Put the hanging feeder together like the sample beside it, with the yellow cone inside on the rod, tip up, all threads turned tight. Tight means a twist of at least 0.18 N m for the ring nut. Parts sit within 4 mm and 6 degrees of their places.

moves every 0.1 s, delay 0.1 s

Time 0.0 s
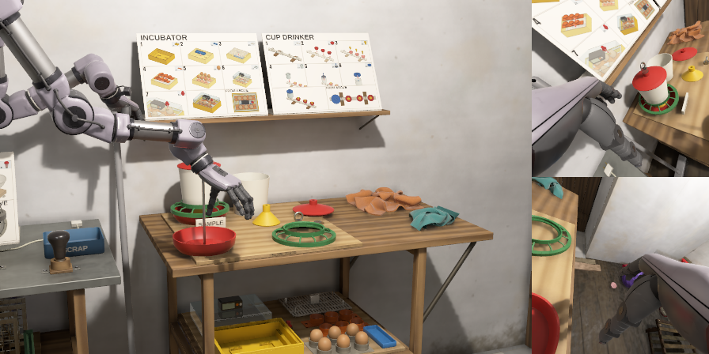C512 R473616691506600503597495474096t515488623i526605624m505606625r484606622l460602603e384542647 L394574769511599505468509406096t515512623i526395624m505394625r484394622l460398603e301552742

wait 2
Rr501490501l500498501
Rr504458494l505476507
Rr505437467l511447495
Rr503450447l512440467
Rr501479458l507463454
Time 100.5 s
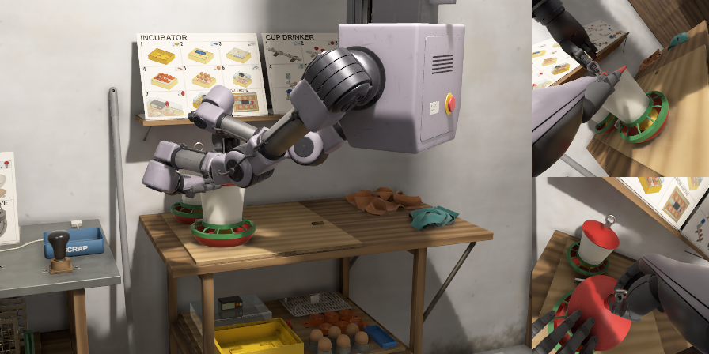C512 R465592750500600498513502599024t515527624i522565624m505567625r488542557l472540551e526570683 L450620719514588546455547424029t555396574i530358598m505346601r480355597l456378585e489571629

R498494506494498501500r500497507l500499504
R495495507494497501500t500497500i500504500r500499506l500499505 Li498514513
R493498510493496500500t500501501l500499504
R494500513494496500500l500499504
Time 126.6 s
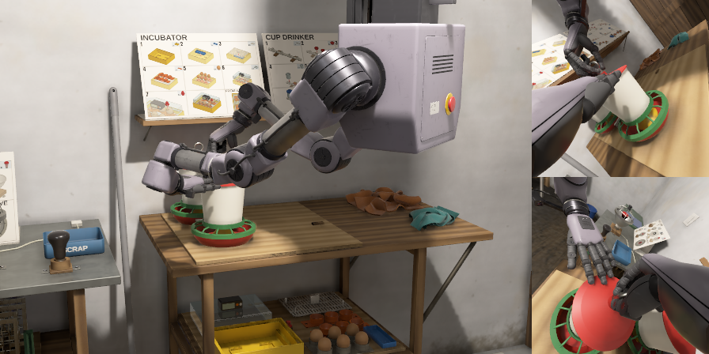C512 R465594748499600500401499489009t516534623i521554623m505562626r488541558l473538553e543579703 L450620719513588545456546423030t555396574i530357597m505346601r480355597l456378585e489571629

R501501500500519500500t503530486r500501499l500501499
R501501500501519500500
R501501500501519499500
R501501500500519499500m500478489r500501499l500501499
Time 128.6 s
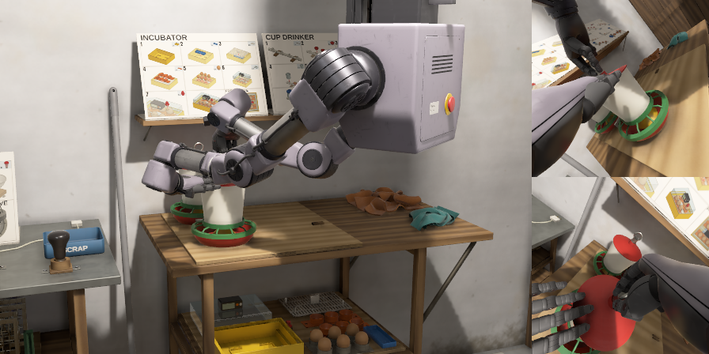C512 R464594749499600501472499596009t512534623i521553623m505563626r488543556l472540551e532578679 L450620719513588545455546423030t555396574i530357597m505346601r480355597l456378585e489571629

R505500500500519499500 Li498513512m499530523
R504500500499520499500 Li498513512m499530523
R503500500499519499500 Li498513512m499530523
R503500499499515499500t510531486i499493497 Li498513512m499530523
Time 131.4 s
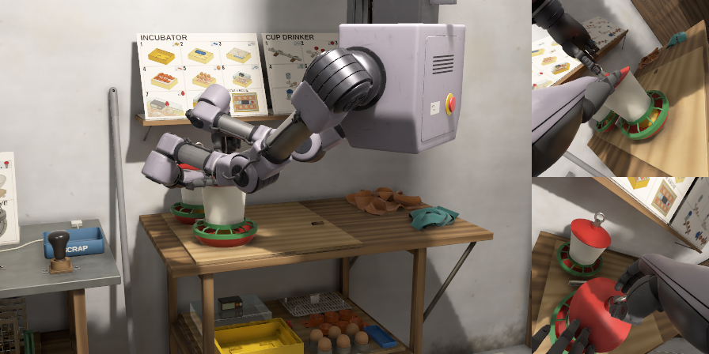C512 R465590749499600502525498597033t514522624i522569624m505572625r488542560l473539553e525568683 L449615716512590541455542421017t555396574i529369608m505360614r480355597l456378585e492573628

R512472511500494500500t500498501i500502501r500499505l500499504 L489484474494500502500i501488490m499511506
R520478521500488500500r500499504l500499503 L487483470495500502500i502487488m500487492
R527484527500485500500 L487485469495500502500i501494494m500479486
R526487527500485500500t500501500l500500501 L489488473496500501500i500497496m500480485
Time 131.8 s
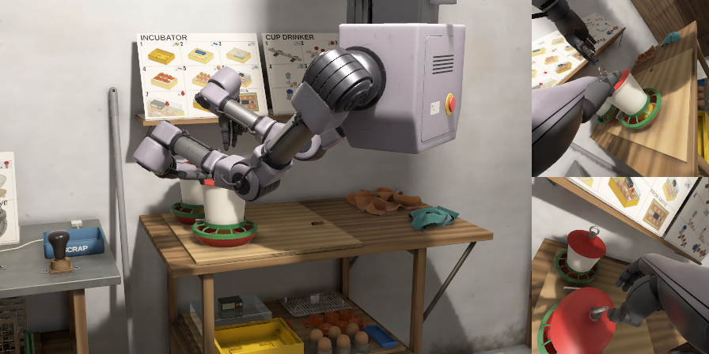C512 R471578755499600502514498599041t515518625i523575625m505574625r489541565l473538558e525568686 L445608704509593535455535418018t556396574i530359599m505367620r480355597l456378585e492577625

R521491521500488500500l500500501 L491490480497500501500m500488490
R513494514500492500500 L494494487m500490490
R506498506 L498498493
L499500497
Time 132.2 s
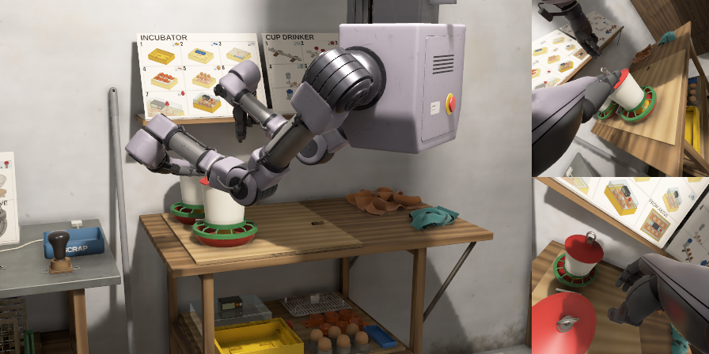C512 R478575764498600501498499600040t515519625i523574625m505574625r489540565l473538560e531571693 L441605696507595532454531417028t555396574i530357597m505349604r480355597l456378585e491579621

Lm500499499
R500501500
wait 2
R500500501
R499499502
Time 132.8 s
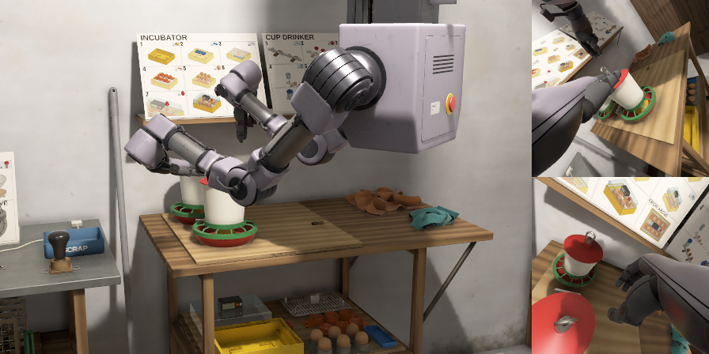C512 R479575764498600501498499600040t515519625i523574625m505574625r489540565l473538560e531572694 L441605696508595531454531417029t555396574i530357597m505347602r480355597l456378585e490579620

hold
hold
hold
hold
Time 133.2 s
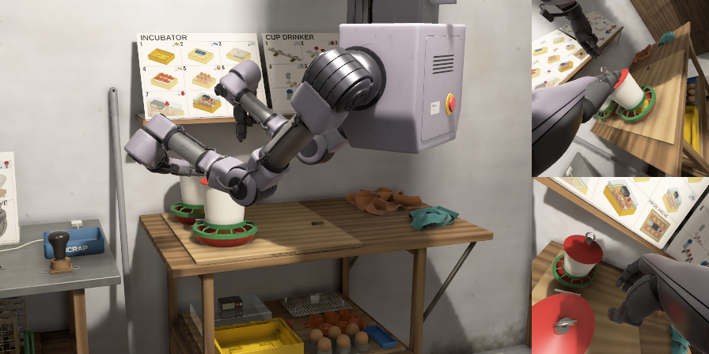C512 R478575764498600501498499600040t515519625i523574625m505574625r489540565l473538560e531571694 L441605696508595531454531417029t555396574i530357597m505347602r480355597l456378585e490579620

hold
hold
hold
hold
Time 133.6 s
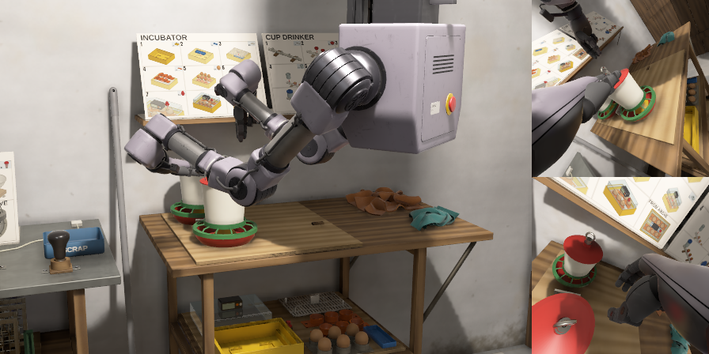C512 R479575764498600501498499600040t515519625i523574625m505574625r489540565l473538560e531571694 L441605696508595531454531417029t555396574i530357597m505347602r480355597l456378585e490579620

hold
hold
hold
hold
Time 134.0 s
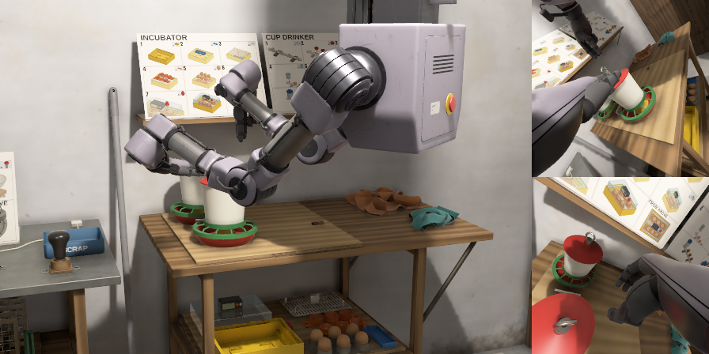C512 R479575764498600501498499600040t515519625i523574625m505574625r489540565l473538560e531571694 L441605696508595531454531417029t555396574i530357597m505347602r480355597l456378585e490579620

done
